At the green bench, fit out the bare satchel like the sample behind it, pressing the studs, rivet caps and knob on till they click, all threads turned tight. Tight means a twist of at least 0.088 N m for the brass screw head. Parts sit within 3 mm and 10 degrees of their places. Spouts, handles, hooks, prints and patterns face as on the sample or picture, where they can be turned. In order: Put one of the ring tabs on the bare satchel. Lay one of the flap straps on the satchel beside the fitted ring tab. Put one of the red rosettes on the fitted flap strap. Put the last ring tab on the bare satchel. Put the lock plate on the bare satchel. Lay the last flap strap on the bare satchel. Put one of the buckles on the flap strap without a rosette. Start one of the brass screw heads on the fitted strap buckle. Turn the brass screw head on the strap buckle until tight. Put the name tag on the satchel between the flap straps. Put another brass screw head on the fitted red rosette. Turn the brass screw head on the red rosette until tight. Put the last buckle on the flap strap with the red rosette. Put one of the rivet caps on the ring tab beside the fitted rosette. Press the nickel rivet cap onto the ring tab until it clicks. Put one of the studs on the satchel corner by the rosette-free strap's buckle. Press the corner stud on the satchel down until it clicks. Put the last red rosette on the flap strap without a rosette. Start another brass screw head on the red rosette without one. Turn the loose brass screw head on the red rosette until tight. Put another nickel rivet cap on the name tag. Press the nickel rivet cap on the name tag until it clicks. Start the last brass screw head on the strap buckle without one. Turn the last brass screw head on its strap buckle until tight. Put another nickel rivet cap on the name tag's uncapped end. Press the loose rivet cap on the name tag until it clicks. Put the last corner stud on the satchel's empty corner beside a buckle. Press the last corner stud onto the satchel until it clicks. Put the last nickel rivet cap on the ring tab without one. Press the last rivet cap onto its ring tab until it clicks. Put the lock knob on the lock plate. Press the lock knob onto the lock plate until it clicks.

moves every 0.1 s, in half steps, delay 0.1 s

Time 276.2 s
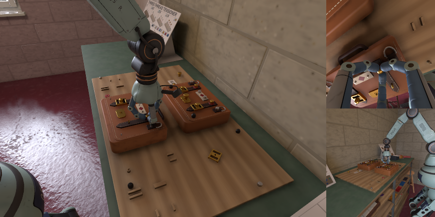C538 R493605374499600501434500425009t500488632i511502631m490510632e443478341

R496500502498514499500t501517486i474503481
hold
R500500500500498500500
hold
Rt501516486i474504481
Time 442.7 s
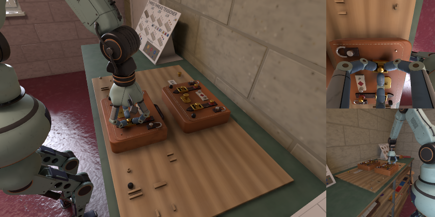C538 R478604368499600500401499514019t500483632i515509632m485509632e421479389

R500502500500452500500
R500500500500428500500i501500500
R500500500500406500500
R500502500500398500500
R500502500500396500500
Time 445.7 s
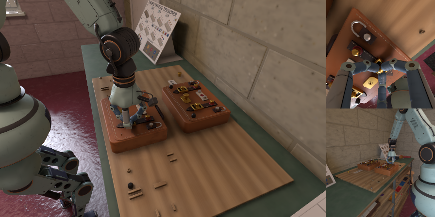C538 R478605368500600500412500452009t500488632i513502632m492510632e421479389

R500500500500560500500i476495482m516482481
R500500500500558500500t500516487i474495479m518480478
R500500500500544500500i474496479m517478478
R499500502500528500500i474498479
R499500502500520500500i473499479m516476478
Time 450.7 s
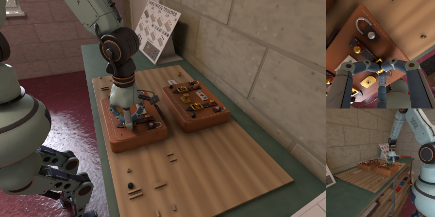C538 R478605368500600500415500447009t500488632i513502632m492510632e421479389

R500498500500528500500t500517487i475494478m517481478
R500498500500522500500
R500498500500520500500
R500498500500520500500i474496478m516479478
R500498500500520500500
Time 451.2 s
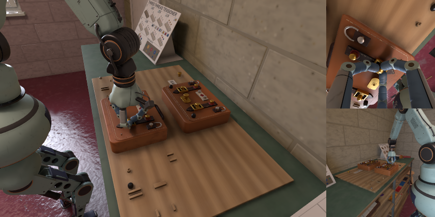C538 R478605368499600499406499465009t500488632i513501632m493511632e421479389

R500498500500522500500
R500500500500498500500i473498478m515477477
hold
Ri473499478m515476477
hold
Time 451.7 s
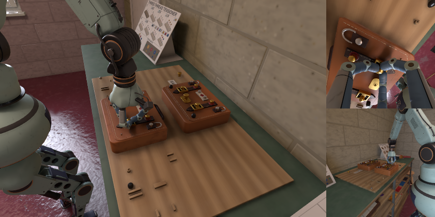C538 R478605368499600499405499469009t500488632i513501632m492511632e421479389

Ri473500479m515475477
Rt501514489i476496481m516479479
Rt500506496i489500494m508492494
Rt500499500i501500500m499500500
R500498500t500497500i502502500m498501500
Rt500495500i504503500m495502500
Rt500494500i505506500m493501500
Ri503506500m493499500
Ri501505501m495498501
hold
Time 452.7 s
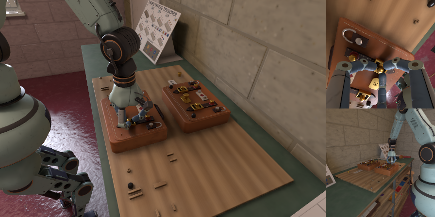C538 R478605368499600499405499469022t500481632i517507632m485512632e421479389

Rm499498500
hold
Ri499501500
hold
Rt500502500i499500500m501500500
R499486502t500502499i497498498m503499498
R501470503t500501500i499500500m501500500
R512460518500492500500
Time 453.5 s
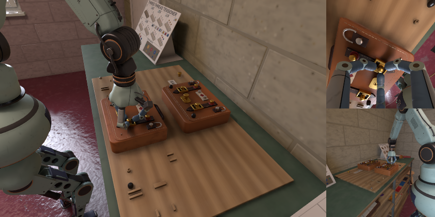C538 R478603368499600499405499469020t500482632i515509632m485509632e419478390

R526458540499482502500t500500501
R543470564498470503500
R555488579498462506500
R561502588498452506500
R561504591497446505500
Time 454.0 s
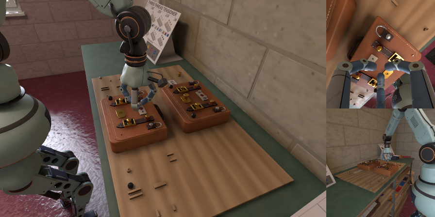C538 R488595383496600497415495447020t500482633i515509633m484509632e422480397

R561504591497444505500
R561504591498444503500
R561506591496444502500
R560504590496444502500
R561504591494444501500
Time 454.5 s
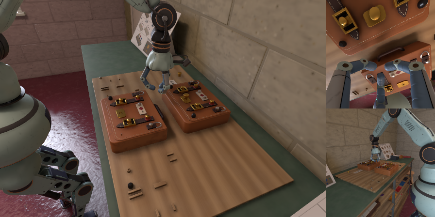C538 R504597408495599491454490412020t500482633i515509633m484509632e433490408

R561504591494444501500
R561504591494444501500
R561506588496444499500
R561510588494448498500
R558516589494452498500
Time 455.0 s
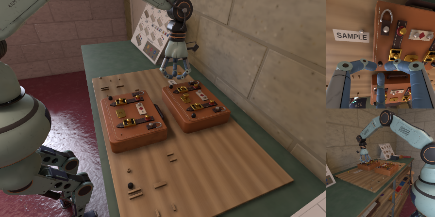C538 R521598433501599484505484401020t500482633i515509633m484509632e442507421

R545532568497462498500
R529548542499474497500
R515548520499484497500
R505536506
R502522501
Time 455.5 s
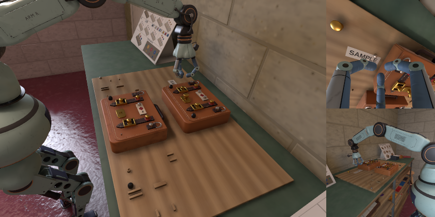C538 R529608446506598482531481407020t500482633i515509633m484509632e447521427

hold
hold
hold
R494514501
R492526504
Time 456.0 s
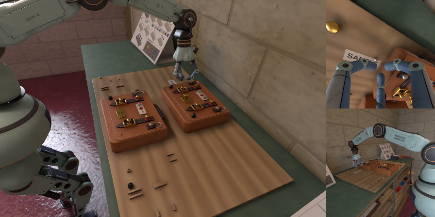C538 R529611446507598482530481407020t500482633i515509633m484509632e447521427

R492532504
R495532504
R496534502
R497532501
R500524500
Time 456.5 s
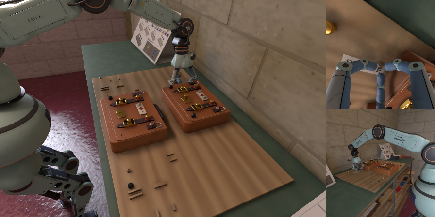C538 R527620447507598482530481407020t500482633i515509633m484509632e448524428

R500514500502500501500
R500506500
hold
hold
R500500500503500502500t500501500i499499499m501499499
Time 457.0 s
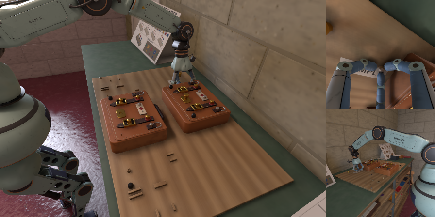C538 R527621447506598483530482406020t500482632i515509633m484509632e448525428

R499500502508500503500t500503498i495497497m505497497
R499500504511500502500t500506497i491494495m508495495
R498500506514500505500t500507496i490494494m509494494
R497502508514500505500t500498502i502501502m497501503
R498502506514500505500t500497503i505503504m496502504
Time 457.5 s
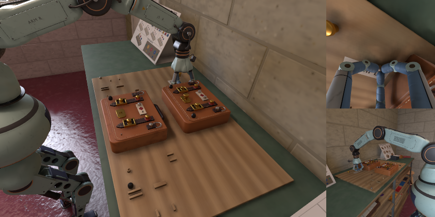C538 R527621448503600492531492405008t500487630i509506629m490506629e449525426

R498502506513500506500i506503504m496503504
R499500504509500504500i503501502m498501502
R499500502506500502500
Ri499500500
Rm501500500
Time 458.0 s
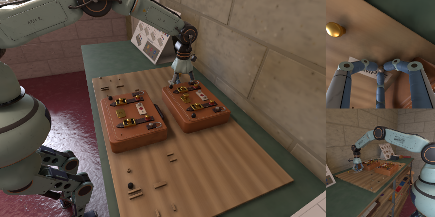C538 R526622449499600500531500405016t500484633i514508633m486508633e450525424

hold
Rt500499500i502501500m499501500
R500502500
R499504497
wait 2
Rm499501500
Rt500499500
Rt500505500i495498500m504498500
R501504498
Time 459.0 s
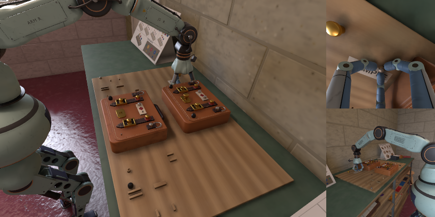C538 R526622449500600500531500405019t500482633i515508633m485509633e450525424

Rt500505500i495498500m504497500
R500504500t500505500i495498500m504497500
Rt500499500i498499500m501500500
R499506502t500502498i496498497m504498497
Rt500505496i492496494m508495494
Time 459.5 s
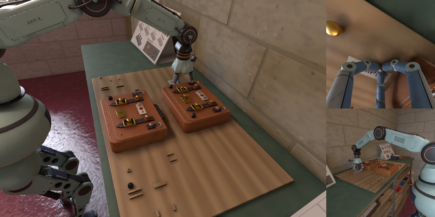C538 R526622449500600500531500405009t500488633i511506633m488507633e450525424

Rt500508495i490494492m511494492
Rm510494493
hold
Rt500506496i491495494
hold
hold
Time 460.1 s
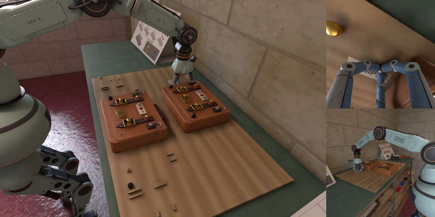C538 R526622449500600500531500405007t500489631i510506631m490506631e450525424

R500492500
R500482500
R500464500
R498446499500502500500
R494424491500510500500
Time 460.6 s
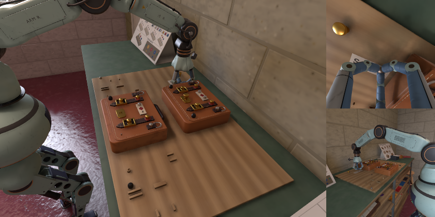C538 R526615449500600500530500405007t500489631i510506631m490506631e449521423

R488416479500520500500
R473432452500532500500
R457456429499542502500
R447478415499550502500
R446492409500556500500
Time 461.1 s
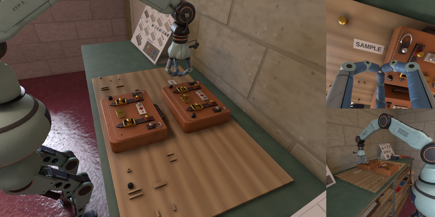C538 R518600435500600500499500400007t500489631i510506631m490506631e440501416

R446498409500558500500
R446498409499556502500
R444498408499558502500
R445498411499556502500
R445498411499556502500
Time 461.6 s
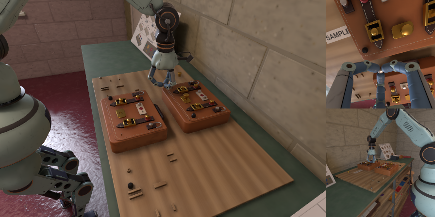C538 R504599410500600500447500415007t500489631i510506631m490506631e431488405

R446498409499556502500
R448500410499554502500
R450502417499546502500
R458510430499536502500
R469516447499526502500
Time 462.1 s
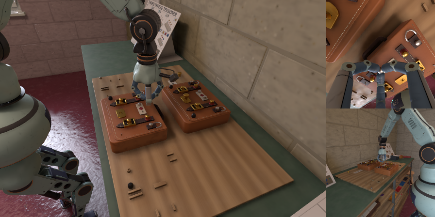C538 R490600387500600500415500447007t500489631i510506631m490506631e424481397

R482520470499514502500
R494520488
R498514499
hold
hold
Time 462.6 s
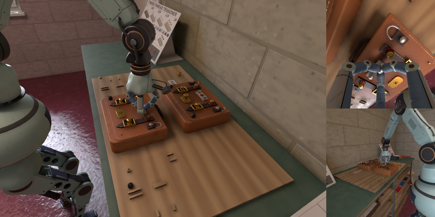C538 R488604383499600500412499452007t500489631i510506631m490506631e425482395

hold
R502502501498500499500
R502506501499500497500
R499508502
R499506502
R500506500
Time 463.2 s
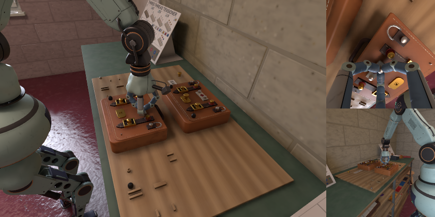C538 R488605383500600500412500452007t500489631i510506631m490506631e425482395

R500508500
R500508500
R500508500
R500506500
hold
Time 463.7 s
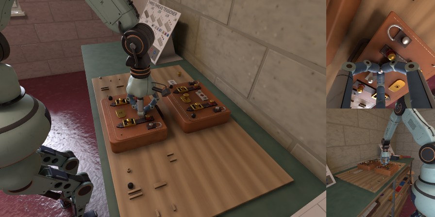C538 R488607383500600500412500452006t500489631i510505631m490506631e426483395

hold
Rt500503498i495497497m504497497
Rt500501500i499500500m501500500
Rt500498500i502501500m498501500
Rt500496500i503502500m497502500
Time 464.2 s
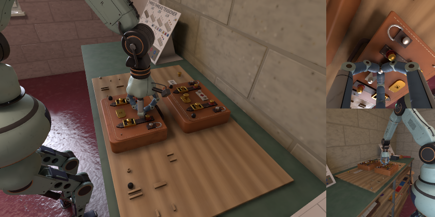C538 R488607383500600500412500452008t500488632i510505632m489507632e426483395

Rt500494500i505503500m495502500
Rt500494501i505504501m494503501
Rt500494501i505504501
Rt500498501i505503502m495502502
Ri503502501m496502502
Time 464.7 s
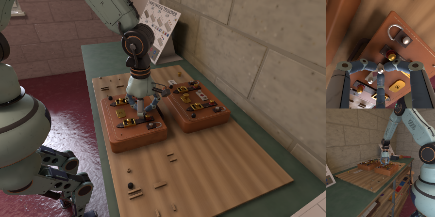C538 R488607383500600500412500452022t500480632i516510632m484509631e426483395

Rt500501500i500500501
R500500500t500501500i498499500m497502502
R500498500
R500492500m498501503
R499482502
R500482500m502499500
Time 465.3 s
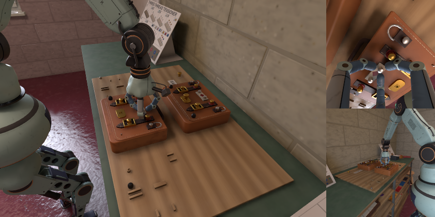C538 R488606383500600500412500452024t500481633i516510633m481511633e426482395

R500490500
Rm503499498
hold
hold
R500496500t500505500i496497500m504497500
R500492500
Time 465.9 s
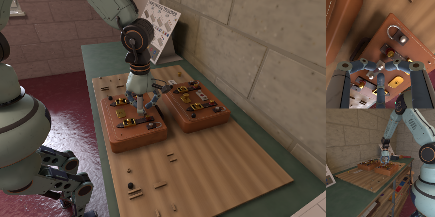C538 R488604383500600500412500452022t500481633i516510633m484510633e424481395

Rt500505500i495497500m504497500
Rt500504500i495497500m505497500
R500502500t500504500i495498500
R500504500t500504500i495497500m505497500
R500504500t500505500i495497500m505497500
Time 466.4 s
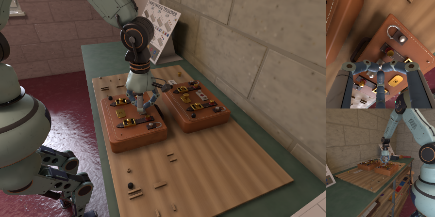C538 R488603383500600500412500452007t500488633i510505633m490506633e424481395

Rt500505500i495497500m505497500
R500502500t500505500
R500504500t500503498i495497497m504498497
R500510500t500504497i494497496m505497496
R500518500m506497496
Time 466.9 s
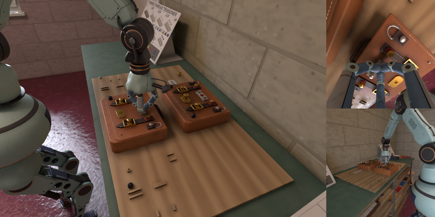C538 R488603383500600500412500452000t500493633i506504634m493504634e424481395

R500522500m506497497
R500528500t500505497i492495495m509496495
R500530500t500510494i486492490m515492490
R502530501t500514490i480489484m520489484
R501528503t500513492m518490486
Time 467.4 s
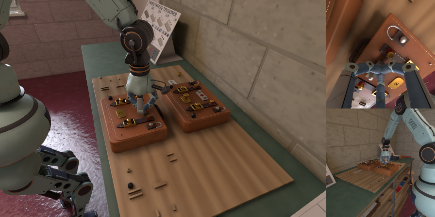C538 R488605383501600500412501452000t500494631i506504631m494503631e425482395

Ri481489486
R499518502
R499506502
R499496502
R499490502i481489484
R499490502t500513490m518490484
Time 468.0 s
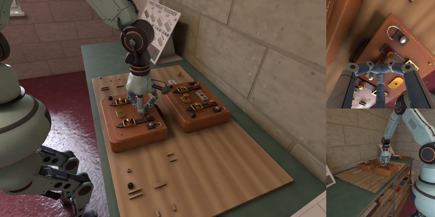C538 R488604383500600500412500452000t500494632i505503633m494503632e424481395

hold
R500498500
hold
R500496500i482489483
R500484500t500507493i488493488m512493489
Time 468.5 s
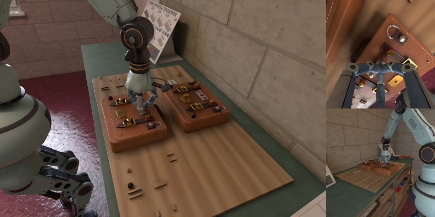C538 R488602383500600500412500452000t500494632i505503633m494503633e423481395

R499470494t500495498i502501496m499502496
R498466472500504500500t500487501i511507500m489507500
R495472443500508500500t500487502i512508501m488508501
R494496421500514500500t500491502i509506502m491506502
R492516409500518500500
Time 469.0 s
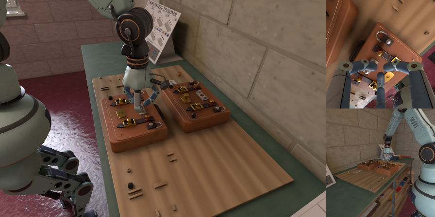C538 R487596372500600500409500458022t500481633i516510632m484510632e421478391

R491526404500522500500
R492528402498526499500
R492528402497526501500t500501500i500499500m500499500
R491528404499526502500
R491528404500526500500
